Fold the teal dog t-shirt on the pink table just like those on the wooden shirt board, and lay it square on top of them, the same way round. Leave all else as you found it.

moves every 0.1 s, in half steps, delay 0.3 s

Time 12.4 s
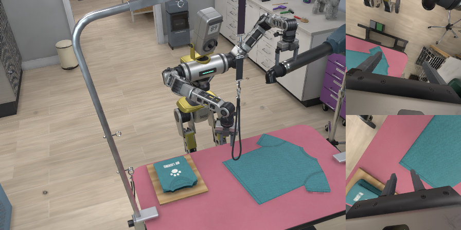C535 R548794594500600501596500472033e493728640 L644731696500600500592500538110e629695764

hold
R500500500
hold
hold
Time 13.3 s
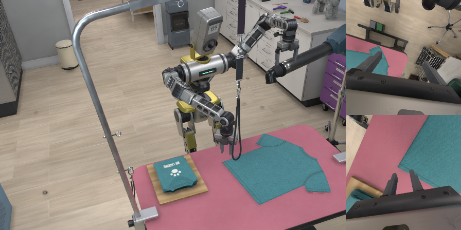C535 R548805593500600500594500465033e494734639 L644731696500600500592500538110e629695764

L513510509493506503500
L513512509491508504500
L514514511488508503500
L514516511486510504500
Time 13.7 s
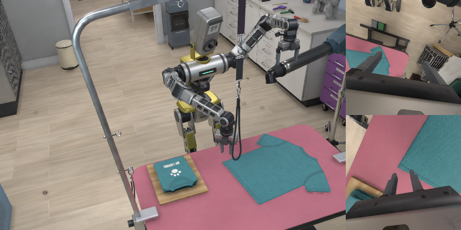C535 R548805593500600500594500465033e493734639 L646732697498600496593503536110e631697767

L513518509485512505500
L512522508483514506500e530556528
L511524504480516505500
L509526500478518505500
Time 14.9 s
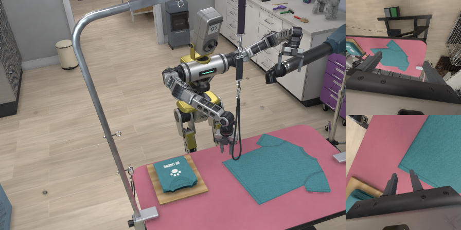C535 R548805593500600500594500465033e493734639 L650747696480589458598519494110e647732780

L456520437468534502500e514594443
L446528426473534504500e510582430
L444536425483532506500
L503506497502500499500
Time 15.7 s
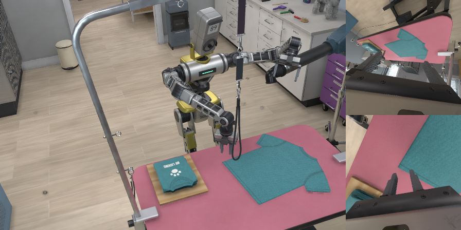C535 R547805593500600500594500465033e494734639 L641752684467575442592512463110e652757771

L500502500500500500500e499494507
Le499488507
Le498482510
hold
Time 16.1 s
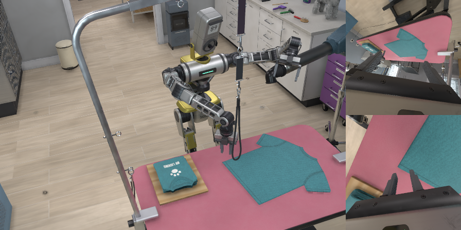C535 R547805593500600500594500465033e494734639 L642752684468574442592511463110e652757771

hold
hold
hold
hold
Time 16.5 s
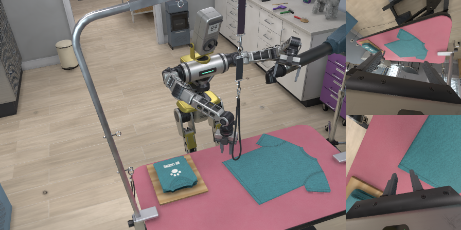C535 R547805593500600500594500465033e493734639 L642752684468575442592511464110e651754773

L494508492503504497493e507542453
L485514481506508493500e510548431
L501502497500500500500
hold
hold
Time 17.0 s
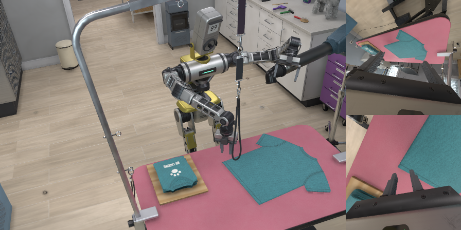C535 R547805594500600500594499465033e494734639 L641751684469575442592510463103e652757771

hold
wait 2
B495500500
B483500500
B466500501
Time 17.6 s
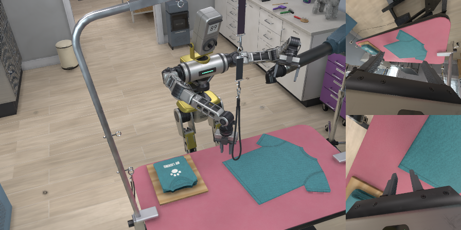C535 R547805593500600500594499465033e494734639 L641752684469576443593510464103e652757771

L500496509 B453500501
B447500500
B450500500
B460500500
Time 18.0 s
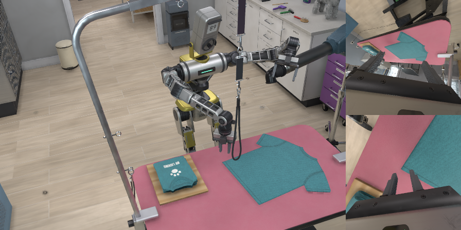C535 R545806599500600500594500465033e491734645 L639753689468576443592511463103e649757777

B474500500
hold
hold
hold
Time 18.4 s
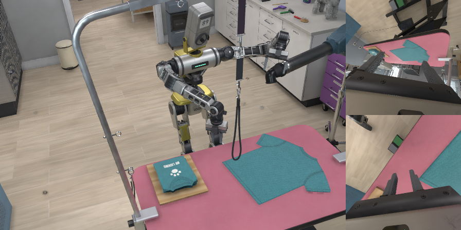C535 R537805619500600500594499465033e483734664 L631752710469576443592510463103e641757796

hold
R499498503
hold
hold
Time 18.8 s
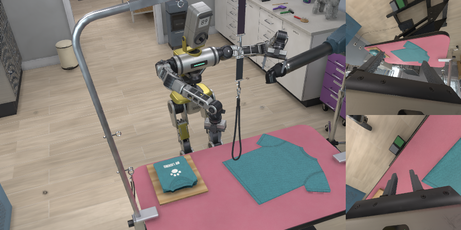C535 R536805620500600500594500465033e482734666 L631753711469576443592511464103e640757798

L485510487505506496494e505504478
L471518474507512492500
L461520463508514490494
L457526458512516488500
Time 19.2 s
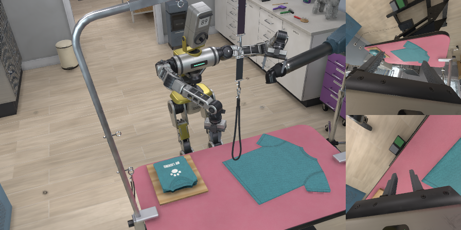C535 R536805621500600500594500465033e482734666 L630753711469576443592511463103e640757798

L453530455513520485493
L453534455515520484500e499502421
L456534456515520484494e498490437
L459534459513520485500e496488443
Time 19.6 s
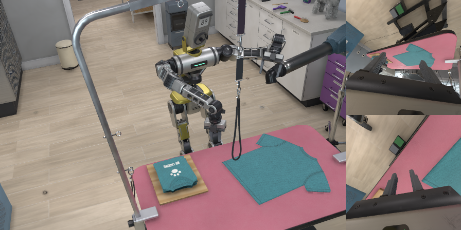C535 R536805621500600500594500465033e482734666 L623757705469582451589507455091e642761784

L462536460513520485494e494484443
L466538463513520485500e494484452
L469538466513520485494e490486450
L474540468513520485500e487486447
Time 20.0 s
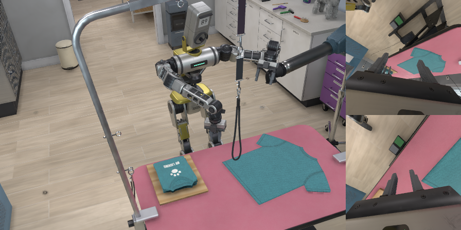C535 R536805621500600500594500465033e482734666 L613764695473590465582502442078e641760769

L477540469513520485494e487490451
L481540469509520487500e486498460
L483540473507520490495e485504463
L483542473507520490500e487498466
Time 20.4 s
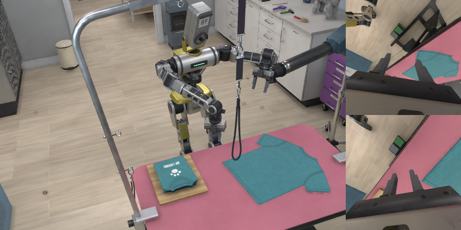C535 R536805621500600500594500465033e482734666 L607773688479595478572500431066e639757758

L483544473506520489494e487496471
L486544474504520489500e488498473
L487546475505520491494e485506472
L490548478507520490500
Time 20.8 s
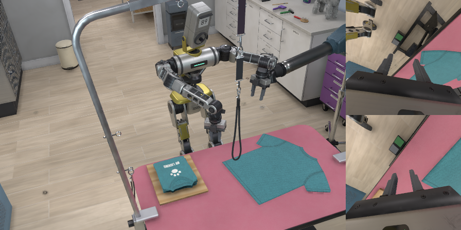C535 R536805621500600500594500465033e482734666 L603781682484598487561500421055e636757749

L488546479507520490495
L491548480506520489500
L494550481504520489494
L496550482505520491500
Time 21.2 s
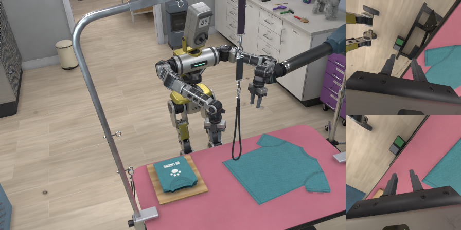C535 R536805621500600500594500465033e482734666 L600791676490599494548499412043e633757743

L500546485505518491500
L500528491504510494500
hold
hold
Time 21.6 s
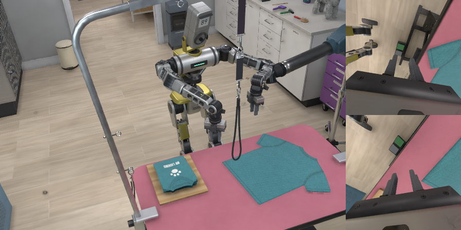C535 R536805621500600500594500465033e482734666 L598802672497600499535500406032e629761737

hold
L500500500 B506500500
B518500500
B534500500
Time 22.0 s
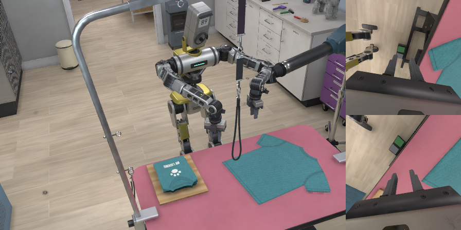C535 R536805621500600500594500465033e482734666 L598805671500600500530500405032e627762736

B546500501
B552500501
B549500501
B539500500
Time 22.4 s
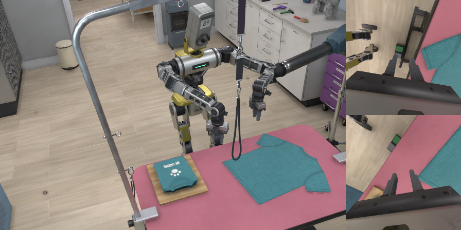C535 R540805612500600500594499465033e485734660 L602805662500600500530500405032e630762729

B524500500
hold
hold
hold
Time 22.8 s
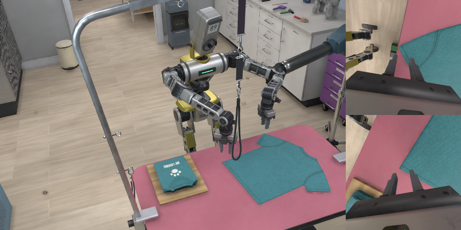C535 R548806594500600500594500465033e493734641 L610806644500600501531501405032e638762711

hold
hold
hold
hold
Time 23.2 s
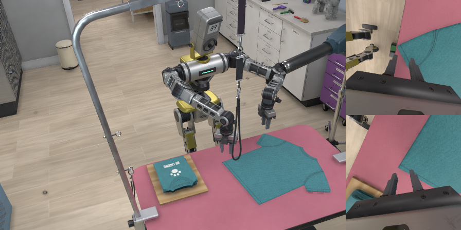C535 R548805594500600500594500465033e494734639 L610805644500600500531500405032e639762709

R502524499 L502524499
R504548498 L505548498
R505558498 L507556497
R505550498 L505548498
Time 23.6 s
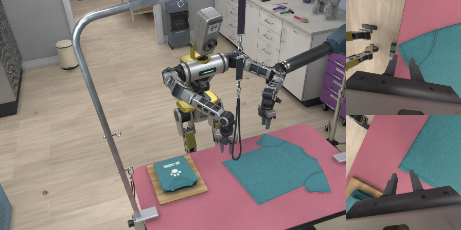C535 R548805594500600500594500465033e493734639 L610805644500600500531500405032e639762709

R502540499 L504540498
R500530500 L502532499500502500500
R502522499 L500522500
R502518499 L500518500
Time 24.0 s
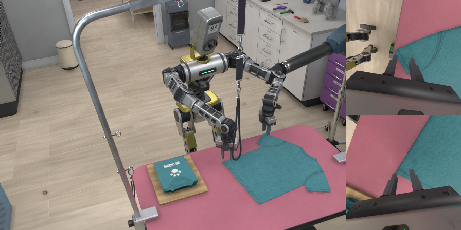C535 R549817593500600500594500465033e496741638 L611817644500600501531501405032e638766710

R500514500 L502514499
R500510500 L500510500
R500508500 L500508500
hold
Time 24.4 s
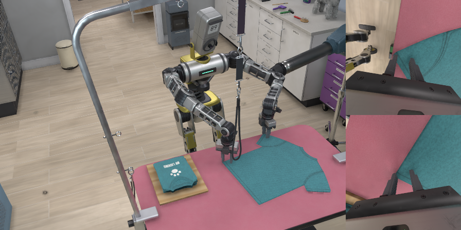C535 R549821593500600500594500465033e497744638 L611821644500600501530501405032e638769710

R500502500 L500502500
hold
hold
R500502500 L500502500
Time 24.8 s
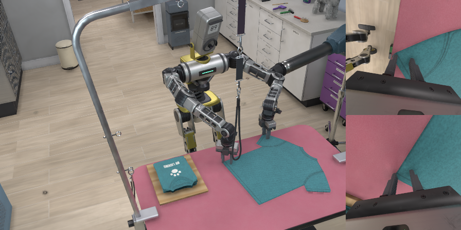C535 R549823593500600500594500465033e497745638 L611823644500600500530500405032e638769710

R500502500501500502494 L500502500500500500496
R500502500
R500502500500500500500
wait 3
R500502500500500500497 L500502500500500500496
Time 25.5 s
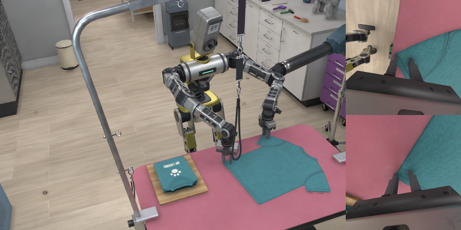C535 R549823593500600500594500465027e498745639 L611823643500600500530500405028e638769710

hold
L500502500500500500496
hold
hold
hold
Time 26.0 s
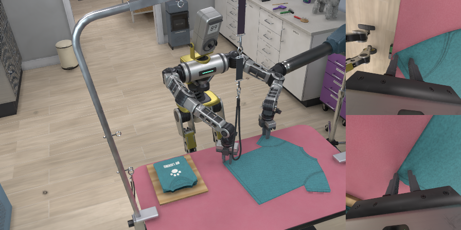C535 R549823593500600500594500465024e497745639 L611823644500600500530500405028e638769710

R500500500500500500495 L500502500500500500495
hold
hold
R500502500
R500502500500500500496 L500502500500500500496
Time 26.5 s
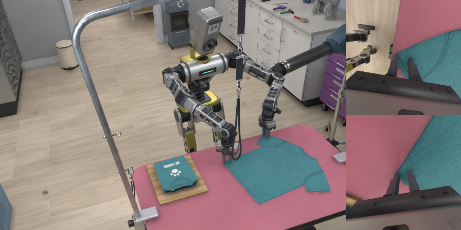C535 R549823593500600500594500465019e497745638 L611823644500600500530500405024e638769710

hold
hold
hold
R500502500500500500496 L500502500500500500496
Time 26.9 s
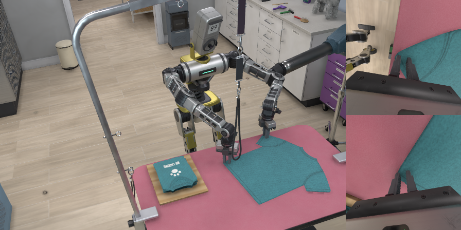C535 R549823593500600500594500465016e497745638 L611823644500600500530500405016e638769710

hold
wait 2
R500502500502500499497 L502502499500500500497
L502502499500500500497
hold
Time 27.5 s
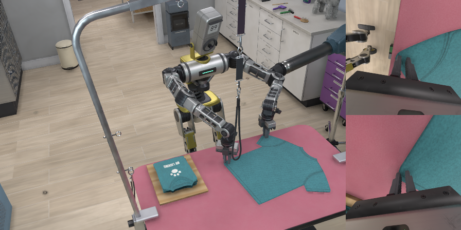C535 R549823593500600500594500465012e497745638 L611823644500600500530500404012e638769711

hold
R500502500500500500497 L500502500500500500497
hold
R500502500500500500505 L500502500500500500506
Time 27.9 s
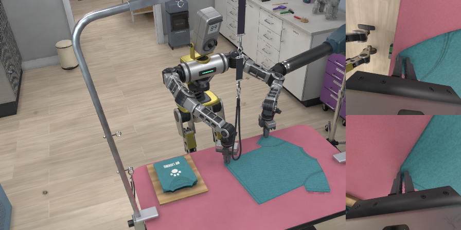C535 R549823593500600500594500465008e497745638 L611823644500600500530500404008e638769711

hold
R502502499500500500495 L502502499500500500495
hold
hold
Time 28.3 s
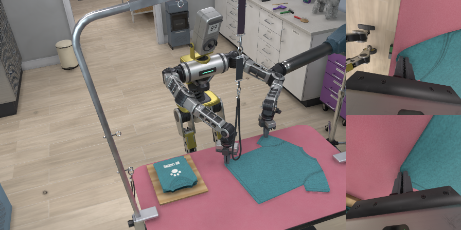C535 R549823593500600500594500465004e497745638 L611823644500600500530500404003e638769711

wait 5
R500496500 L500496500
R500492500 L500492500
R500488500 L500488500
R500488500 L500486500
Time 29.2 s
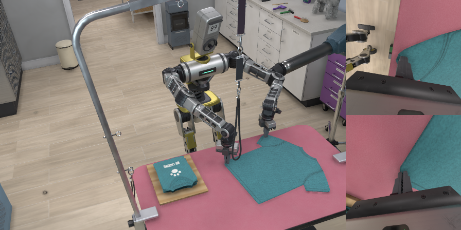C535 R549823593500600500594500465002e497745638 L611823644500600500530500404000e638769711

R500488500 L499488498
R500488500 L499490498
hold
L500496500
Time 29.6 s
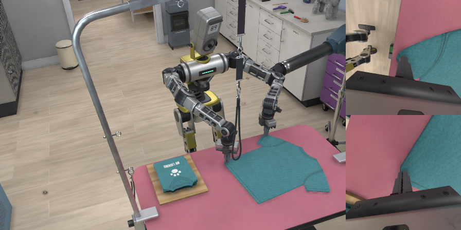C535 R549821593500600500594500465002e497744638 L611821644500600500530500404000e638769711

hold
R499500498
L500500500500500500523
L501500502
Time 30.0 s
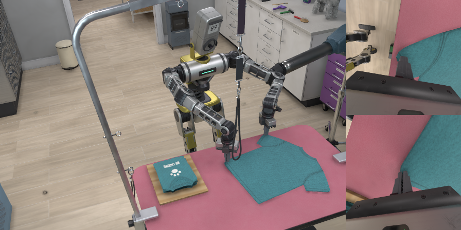C535 R549819593500600500594500465002e496743638 L611819644500600500530500404000e638768710

L502500504500500500540
L500502504500500500523
hold
L500500500
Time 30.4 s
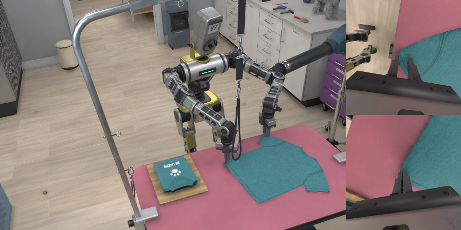C535 R549819593500600500594500465002e496743638 L611819644500600500530500404038e638768711

hold
L500502500
L500506500
L500510500
L500514500
L500518500
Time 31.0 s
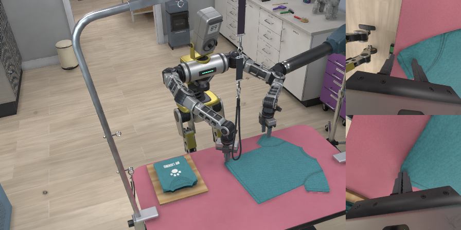C535 R549819593500600500594500465002e496743638 L611819644500600500530500404046e638768711

L498518501
L498512501
hold
hold
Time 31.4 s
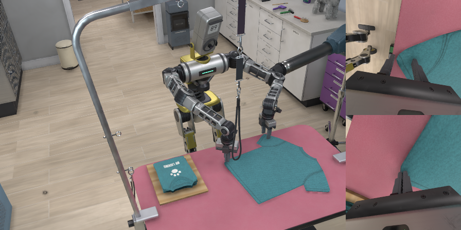C535 R549819593500600500594500465002e496743638 L612822644500600500530500404046e638769711

L500506500502500499494
hold
hold
L499506503501500502497
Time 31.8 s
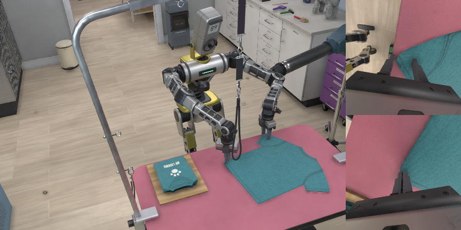C535 R549819593500600500594500465002e496743638 L612823644500600499530499405046e638770711

hold
hold
hold
L499506503503500501494
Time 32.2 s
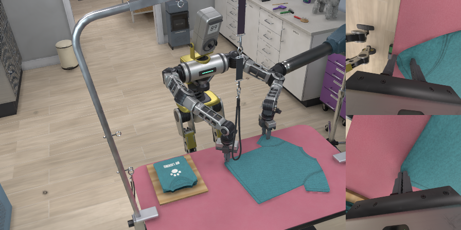C535 R549819593500600500594500465002e496743638 L612823644500600499530499405037e638770711

hold
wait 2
L497506503503500501493
hold
hold
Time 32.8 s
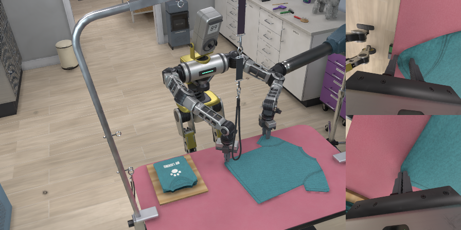C535 R549819593500600500594500465002e496743638 L612823644500600499530499405032e638770711

hold
L500506504503500501493
hold
hold
hold
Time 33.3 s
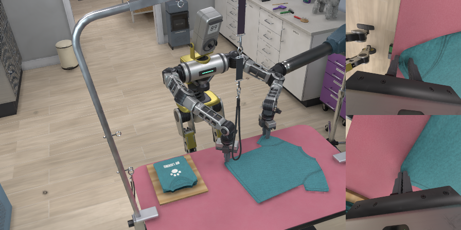C535 R549819593500600500594500465002e496743638 L612823644500600499530499405025e638770711

L500504504502500499493
hold
hold
hold
L499504503503500501495
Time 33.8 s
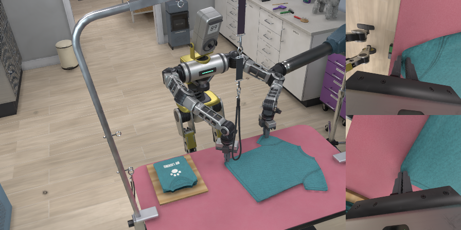C535 R549819593500600500594500465002e496743638 L611823644500600499530499405012e638770711

hold
L501504502500500500503
hold
L501504502502500499495
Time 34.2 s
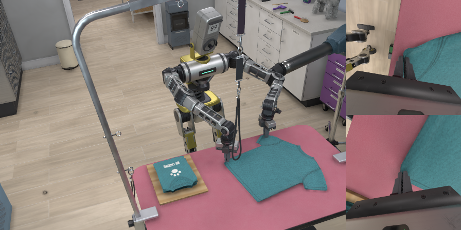C535 R549819593500600500594500465002e496743638 L611823644500600500530500405005e638770711

L501504502503500501500
hold
hold
hold
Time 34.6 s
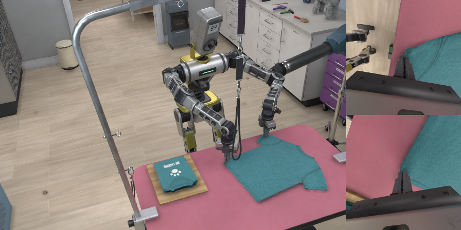C535 R549819593500600500594500465002e496743638 L611823644500600500530500405003e638770711

hold
L501496502
L501488502
L501482502
L501478502
L500478500
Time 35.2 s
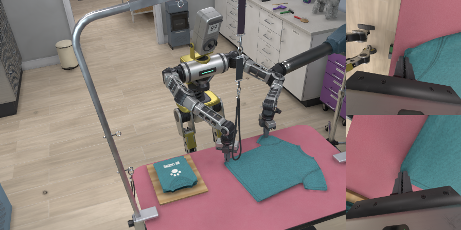C535 R549819593500600500594500465002e496743638 L611823644500600500530500405003e638770711

L500480500
L500488500
hold
L500500500
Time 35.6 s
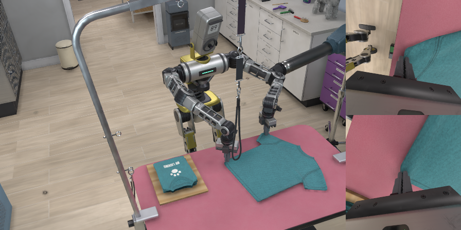C535 R549819593500600500594500465002e496743638 L612819644500600500530500405003e638768711

hold
R499500503 L498500501
R499500507 L497498503500502500500
R496500511500502500500 L494498507
R492500517 L493496510500502500500
